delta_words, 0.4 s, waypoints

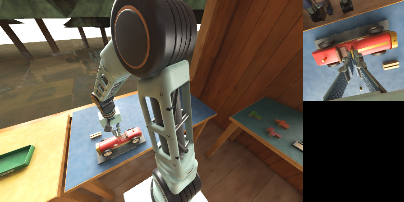R -204 539 331, 0 100 1, -89 0 -46, 3. Base. Camera 677, 0 65 76, 100 0 0

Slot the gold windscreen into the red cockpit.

R down 9 close 3
